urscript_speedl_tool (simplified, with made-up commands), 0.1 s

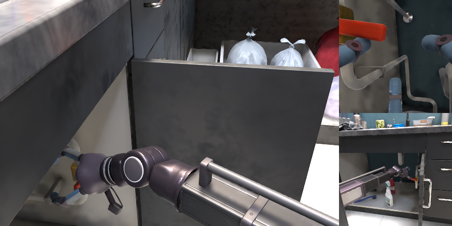R -244 511 579, -80 45 39, -59 -51 -62, 71, tips 0 -42 146, 39 22 147, -39 22 147. Camera 1005, 0 51 86, 100 1 0

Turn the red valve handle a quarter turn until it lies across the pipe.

speedl(in_tool([0.030, -0.012, 0.022, 0.09, 0.12, -0.09]), a=5)
rq_move(123)
set_thumb([0.000, 0.000, 0.000])
set_index([0.000, 0.000, 0.000])
set_middle([0.000, 0.000, 0.000])
